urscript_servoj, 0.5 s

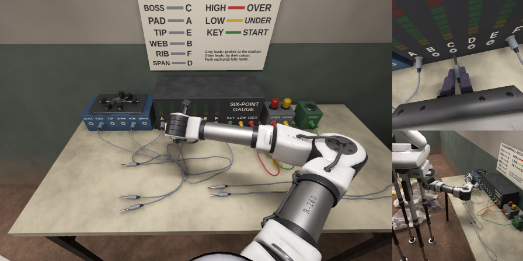R joints 31 92 -96 123 -134 74 79, 731 251 854, 63 22 -74, 35 -94 2, 12. Torso joints 569. Base. Head 20 44. Camera 248 28 1365, 68 24 -69, 34 -94 0
servoj([0.5496, 1.5974, -1.6699, 2.1520, -2.3338, 1.2929, 1.3827])
rq_move(227)
set_torso([0.569])
set_base([0.000, 0.000, 0.0000])
set_head([0.3417, 0.7610])

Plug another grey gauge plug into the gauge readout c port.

servoj([0.5112, 1.5989, -1.6572, 2.0632, -2.2794, 1.2720, 1.3286])
rq_move(254)
